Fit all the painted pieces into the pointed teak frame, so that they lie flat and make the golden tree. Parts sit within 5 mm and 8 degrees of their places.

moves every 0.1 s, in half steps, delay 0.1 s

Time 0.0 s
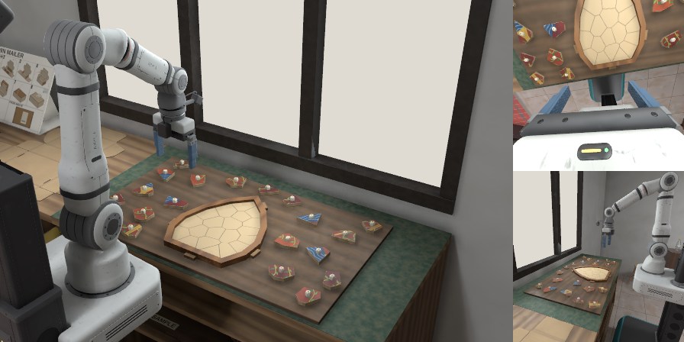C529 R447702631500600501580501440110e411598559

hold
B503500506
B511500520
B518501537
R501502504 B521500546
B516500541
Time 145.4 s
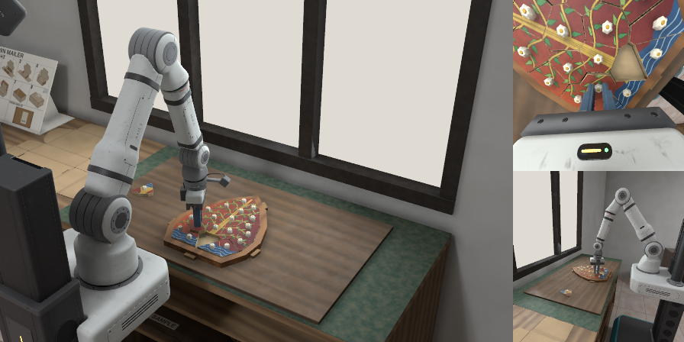C529 R459762644501600501496501400013e441618613

R500510500
R500508500
hold
hold
R500502500500500500513
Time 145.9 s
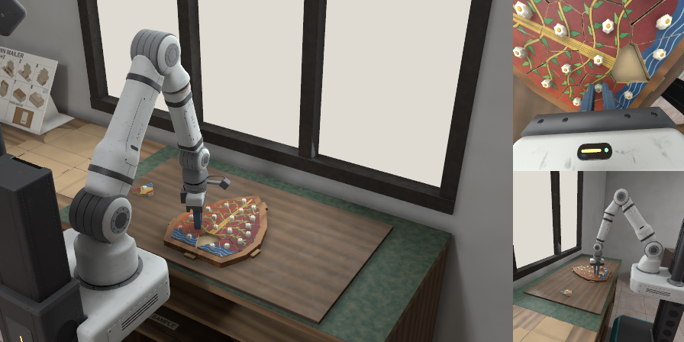C529 R459764645501600501496501400013e442620615

hold
hold
hold
R500496500
R500488500
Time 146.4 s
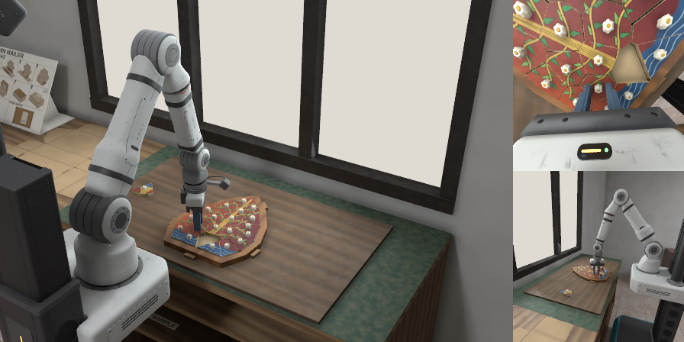C529 R459764645501600501496501400026e442620615

R499476502
R494458507500498500500
R482450520500496500500
R461462544500492500500
R442480569500490500500
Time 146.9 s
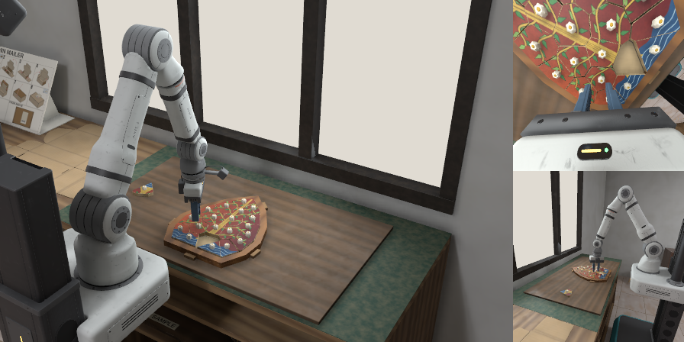C529 R456756647501600501498501400026e438616611

R424494591500486500500
R413498603500484500500
R405500607499484502500
R404502611499484502500
R407502610501484502500
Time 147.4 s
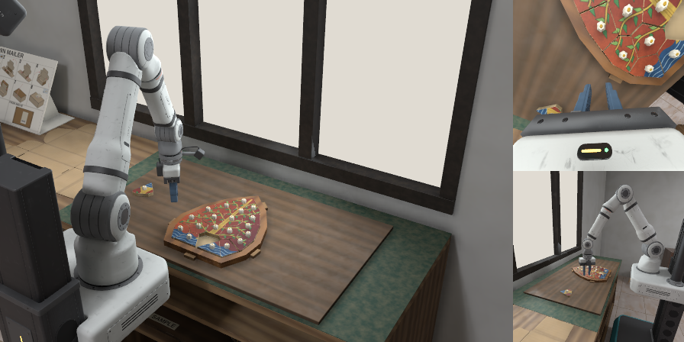C529 R436754671500600500510500401026e426619620

R407502610502484501500
R410504606502484501500
R416512598500486500500
R431528579499488502500
R452540557501490502500
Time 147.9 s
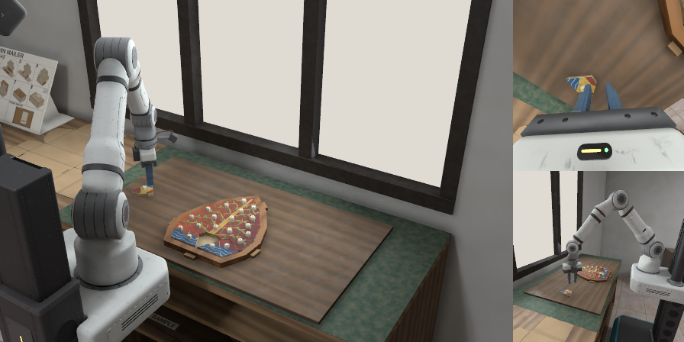C529 R414756698500600500524500403026e414629633

R475548531
R491546512502498501500
R498532501
R500518500
hold
